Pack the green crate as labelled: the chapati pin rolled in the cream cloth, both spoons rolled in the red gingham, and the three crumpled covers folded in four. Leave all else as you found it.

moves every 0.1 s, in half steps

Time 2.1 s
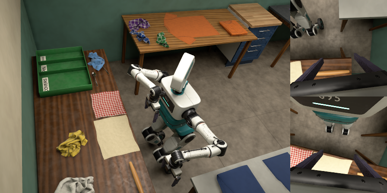C548 R551847512500600499543500410128e515796575 L581862401500600500543500410128e652804425

hold
R481490514
R455472537499502502500e494474556
R439462552497502505500e497462578
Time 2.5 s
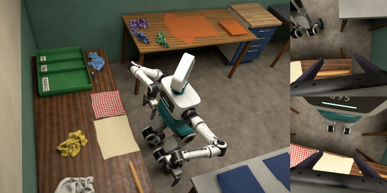C548 R545843517498600499542499409128e514794581 L581862401500600500543500410128e652804425

R433458556497502505500e500464582
R433458554499504504500e502472577
R434460551500504506500e510474572
R434460551500502506500e510478568
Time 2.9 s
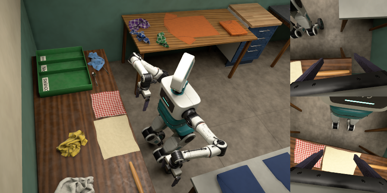C548 R530834529494600497540500408128e515787599 L581862401500600500543500410128e652804425

R435458553499502504500e514480567
R433460554497504505500e515484562
R433460554498504507500e520484559
R435460553500502506500e527480553
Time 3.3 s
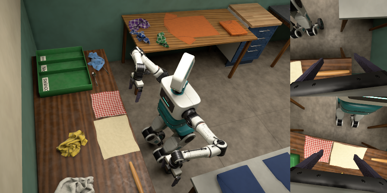C548 R515825541491599496538500408128e518784613 L581862401500600500543500410128e652804425

R435458553500502506500e527480546
R433458554498504507500e525482542
R433460554e521488535
R434460551499504504500e521488527
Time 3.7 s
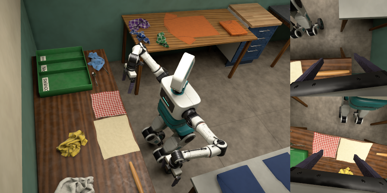C548 R500815554488599495536499407128e523780623 L581862401500600500543500410128e652804425

R434460551498504507500e517492522
R435460553498502507500e509500516
R433460554500502506500e503502510
R432460552500504506500
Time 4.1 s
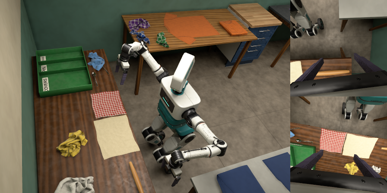C548 R486806566483598493534500406128e526780627 L581862401500600500543500410128e652804425

R434460551498504507500
R453472539
R480488517
hold
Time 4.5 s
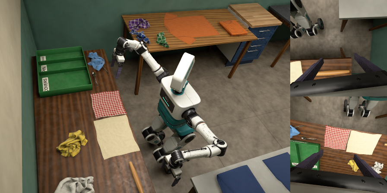C548 R477801572481598493533499406128e525780627 L581862401500600500543500410128e652804425

hold
hold
hold
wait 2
L503500497501500502500
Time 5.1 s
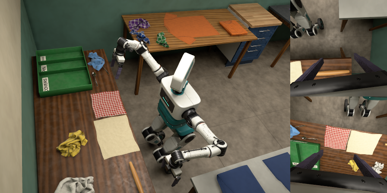C548 R478801572481598493533500406128e525780626 L581862401500600500543500410128e652804425

L506502492
L509502489503500503500e511508501
L511504488504500505500e515510502
L512504486504500507500e517514501
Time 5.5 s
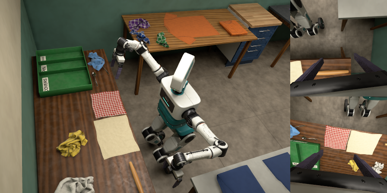C548 R478801572481598493533500406128e525780626 L583863399497600502543503410128e654806425

L516508483504500507500e519518500
L516510483504500507500e518526499
L514512483505502509500e518528499
L512518484507504510500e519528500
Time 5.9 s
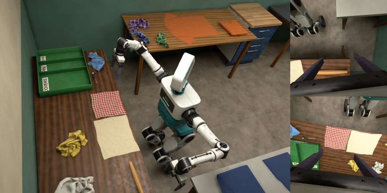C548 R478801572481598493533500406128e525780626 L586865395491599506542509410128e658812425

L510520484507506510500e514534498
L505524488508508512500e511538496
L499526490508508512500e510538497
L493528492506510513500e502544493
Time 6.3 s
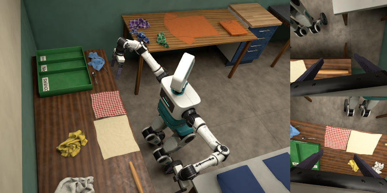C548 R478801572481598493533500406128e525780626 L587870392482597513535519408128e661820424

L484530496506514513500e495548491
L475530499507518515500e488542489
L468530504507520515500
L460526506504520513500e478542488
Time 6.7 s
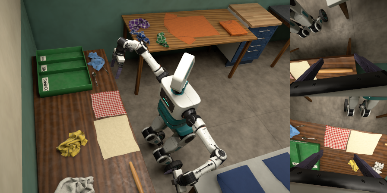C548 R478801572481598493533500406128e525780626 L582877392473594521520527406128e659830422

L452522508502522514500e469538487
L447518512502526512500e462530486
L441512514500528513500e459520488
L436504515495530512500e452514487
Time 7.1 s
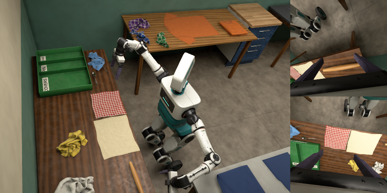C548 R478802572481598493533500406128e525780626 L570881394469591528498529404128e650837419

L434500518493532511500e448508489
L436502522492536509500e445502490
L437504526489542505500e441492491
L440506529484548503500e439486493
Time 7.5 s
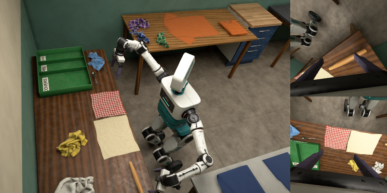C548 R478801572481598493533500406128e525780626 L556882399472591532469523408128e637837417

L446504529482550501500e440480495
L451500525481550500500e441478499
Re501500502 L458492519479548498500e442472501
Re500500500 L464486513478544496500e447466504
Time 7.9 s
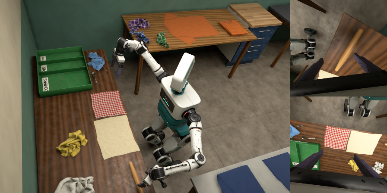C548 R478801572481598493533500406128e525780626 L545881405484595526436510424128e623832417

L470482505478540496500e454464506
L475480501480536496500e456462507
L479478498479532494500e466460511
L484476495482528495500e469466509
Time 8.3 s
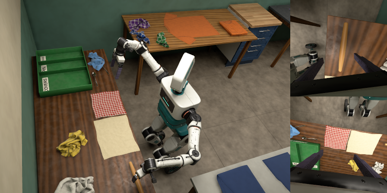C548 R478802572481598493533500406128e525780626 L539877406494599514417503445128e614824418

L487474491484524495500e474470510
L491478492486520496500e480472508
L494480494488516495500e486476508
L496484493491510497500e492482507
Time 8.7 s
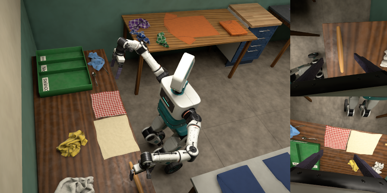C548 R478801572481598493533500406128e525780626 L537872404499600503409501459128e609817420

L496488495493506498500e493488504
L499494496496504499500e501494502
hold
hold
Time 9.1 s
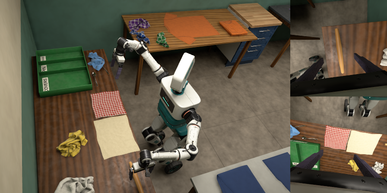C548 R478801572481598493533500406128e525780626 L536870403500600500408500462128e608816421

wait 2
R499502498498500501500
R498508492496500499500
R498514488493498498500
R497518482489496497500
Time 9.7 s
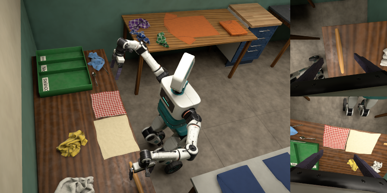C548 R477803570481598490534497406128e525781627 L536870403500600500408500462128e608816421

R497520478486496494500
R498524473483498493500
R499526471479498494500
R503528468475496493500
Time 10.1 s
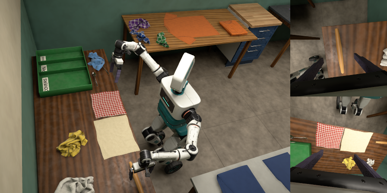C548 R477808565486596477535483408128e522786631 L536870403500600500408500462128e608816421

R505528463472498490500
R507526460469500487500
R511522459466500485500
R516518457462500484500
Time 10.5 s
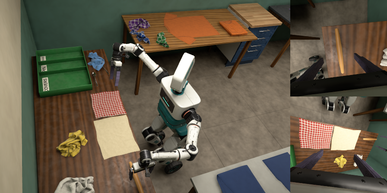C548 R479814556495589455533459415128e520794638 L536870403500600500408500462128e608816421

R523512458459502481500
R528502460458504477500
R536492462454504474500
R547482461453504468500
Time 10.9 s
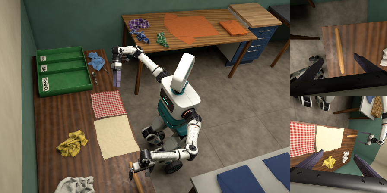C548 R485815547507569428522429433128e520806647 L536870403500600500408500462128e608816421

R556470464453500464500
R562462469457496463500
R565458472464494463500
R566454476467490462500e509518516
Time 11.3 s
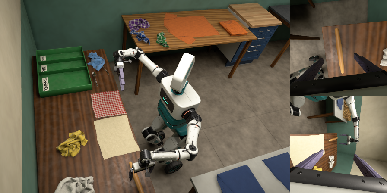C548 R498807539523538411499408460128e522815654 L536870403500600500408500462128e608816421

R564450478469486461500e507508510
R559448480472486463500e507504508
R554448484476486461500e503500503
R546444486477486459500
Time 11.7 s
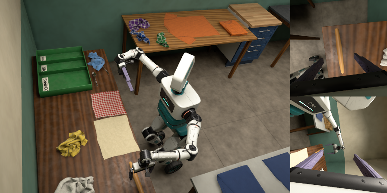C548 R512796535539509408474406479128e523816656 L536870403500600500408500462128e608816421

R536444487478488456500e497500497
R524446490480490454500e499496498
R514446492482494453500e499498498
R500450492483496451500e499496498
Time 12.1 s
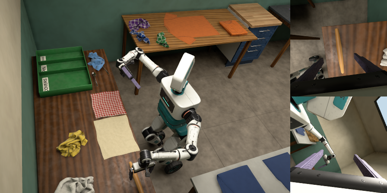C548 R518783532544480412444418490128e523816655 L536870403500600500408500462128e608816421

R486456490484498448500e499494498
R474464489487500445500e499494496
R463476488491502444500e499498498
R454486485495504443500e496500495
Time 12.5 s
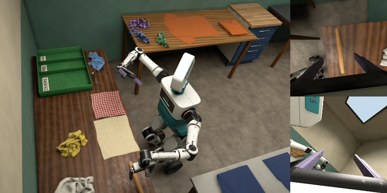C548 R512776530531456415415447497128e523815655 L536870403500600500408500462128e608816421

R447500483499504442500e497500497
R440518481501506441500e499494498
R437532479505506440500e499494498
R439548479509506439500e499496498
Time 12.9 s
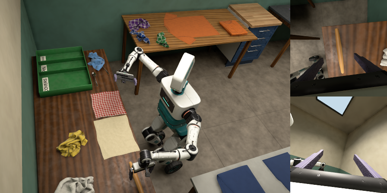C548 R500779526505449414401490500128e522814654 L536870403500600500408500462128e608816421

R441564478513508440500e499500498
R447578478515506439500e500498500
R456594480517504438500e499496498
R466606479521504437500e500496500
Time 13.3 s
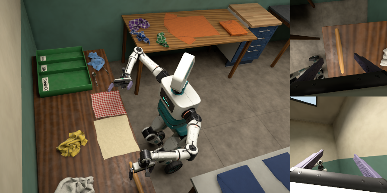C548 R488796521480462410407536505128e522813654 L536870403500600500408500462128e608816421

R479620479524500434500e499496496
R501634477528494429500
R531648472534486419500
R560640469538478411500
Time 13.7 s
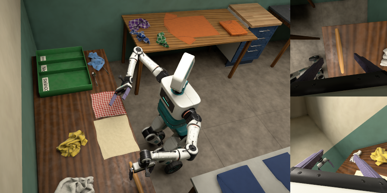C548 R489826515473497404440578515128e521812652 L536870403500600500408500462128e608816421

R574614475538474417500
R573586486537478428500
R563568495540484438500e487486477
R552556505541490448500e487490477
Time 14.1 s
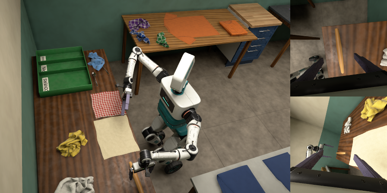C548 R504847511498534406487593534128e518809647 L536870403500600500408500462128e608816421

R538552516542496454500e489488476
R528546523542502458500e489492476
R517542528543508464500e487496479
R508538533544514468500e487496477
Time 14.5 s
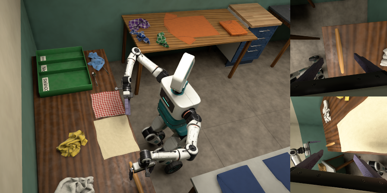C548 R511857516513560421516577562128e516808642 L536870403500600500408500462128e608816421

R503534537544518472500e489494478
R498528540543522476500e490494480
R493524544542526479500e490496480
R488520543538528482500e492496480
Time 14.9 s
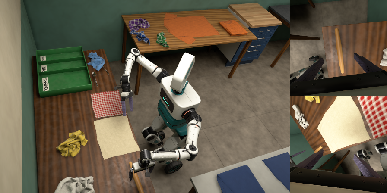C548 R510864525515580442541548577128e513807638 L536870403500600500408500462128e608816421

R486514544538530486500e492498481
R484508545536530489500e492496481
R482506543533530492500e492496481
R481502541530532495500e493498483
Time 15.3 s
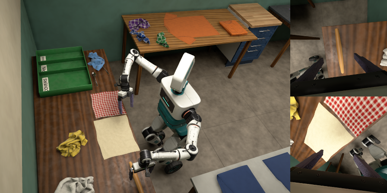C548 R506866535512592463563522575128e512806634 L536870403500600500408500462128e608816421

R483498539529532498500e493500483
R483496539527530498500e493500483
R484496536525528499500e495496485
R485494532521526502500e495498485
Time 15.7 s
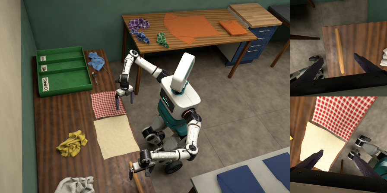C548 R503865544507598480579507560128e510806631 L536870403500600500408500462128e608816421

R486490529520524502500e496498487
R487490527517522501500e495502489
R489492524515520502500e495502491
R490494522513518502500e498500492
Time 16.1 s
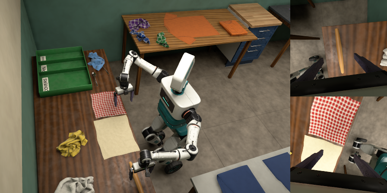C548 R500863550503600492589501546128e509806628 L536870403500600500408500462128e608816421

R491492517511516503500e498498494
R494494514509514503500e498498494
R495496512507510502500e499500496
R496496507504506501500e499500498
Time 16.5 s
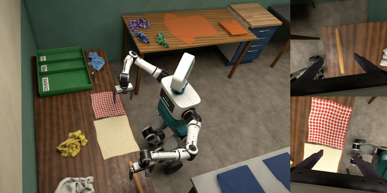C548 R498862553500600499593500536128e509806627 L536870403500600500408500462128e608816421

R497498505502504501500
hold
hold
L494542502500500500471
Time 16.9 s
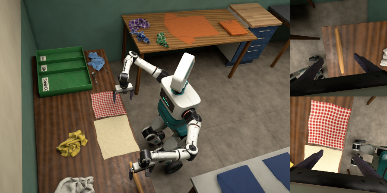C548 R498862554500600500594500534128e509806627 L536870403500600500408500462128e608816421

L490584503500500500460
L490598503500500500460
L491590505500500500460
L494570502500500500476e496518499
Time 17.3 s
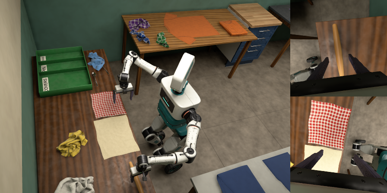C548 R498862554500600500594500534128e509806627 L534890404500600500408500462075e607824420

L498552501
L500542500
L500540500
L500524500
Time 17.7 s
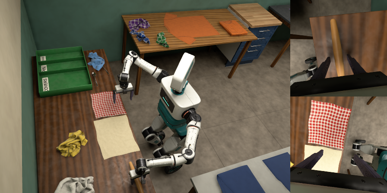C548 R498862554500600500594500534128e509806627 L534900404500600500408500462070e607827420

hold
L500500500
hold
L500500500500500500460
L500500500500500500460
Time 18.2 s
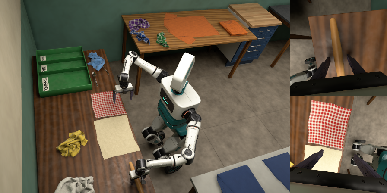C548 R498862554500600500594500534128e509806627 L534901404500600500408500462070e607827420

L500500500500500500460
L500500500500500500460
L500500500500500500460
L500500500500500500490
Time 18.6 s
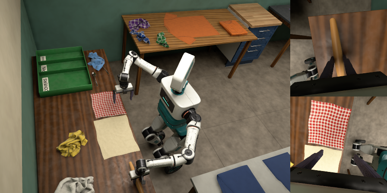C548 R498862554500600500594500534128e509806627 L534901404500600500408500462035e607827420

L500500500500500500490
L500500500500500500490
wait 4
L497478509
L495456516
L494448521
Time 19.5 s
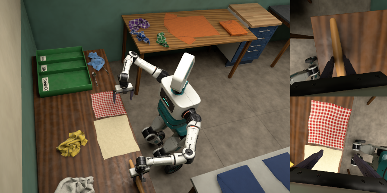C548 R498862554500600500594500534128e509806627 L533895406500600500408500462035e607826420

L491452524
L479470548
L468488574e474488510
R500500500 L465500584500502500500e468492512
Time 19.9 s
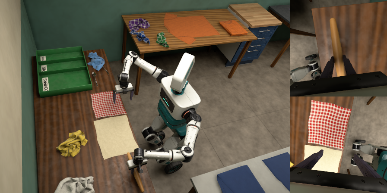C548 R498862554500600500594500534128e509806627 L528890419500600499407500462035e604823421

L465500584e469492514
L465500584
L465498584500502500500
L466500586
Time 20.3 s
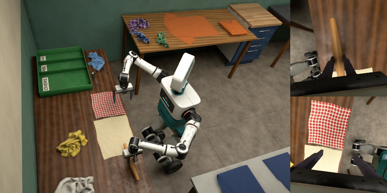C548 R498862554500600500594500534128e509806627 L520890438500600499407500463035e595821425

L464498586
L463498584e452496529
L465500584502502499500e452492534
L465500584e454496535
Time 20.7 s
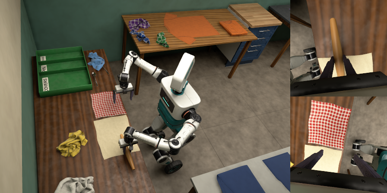C548 R498862554500600500594500534128e509806627 L512890457501600500407501464035e584821432

L465498584501502502500e453498537
L465498584e451494544
L463500584
R500498500 L465500584500502500500
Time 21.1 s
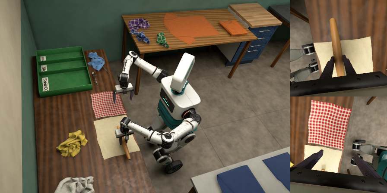C548 R498862554500600500594500534128e509806627 L504890476500600500406500465035e573820442

L465498584
L465498584
L466502581e459500563
L476512560e472502546
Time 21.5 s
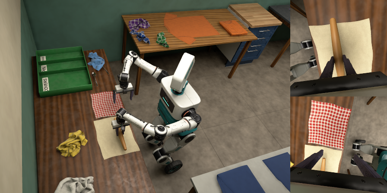C548 R498861554500600500594500534128e509806627 L497891494501600500406500466035e563821456

L485520534501502502500
L490526522
L491528524
L494524514
